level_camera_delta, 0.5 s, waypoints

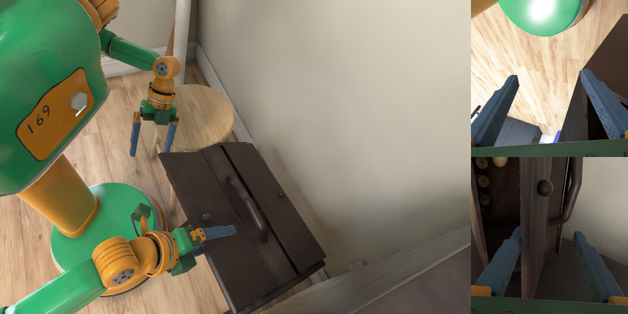R 40 595 164, 69 64 34, 56 -77 31, 61. L -146 675 415, -20 84 -50, 86 39 32, 80. Camera 1245, 11 85 52, 99 -12 0

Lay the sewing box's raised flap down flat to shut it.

R487568495515497477519 L500500500500501500499
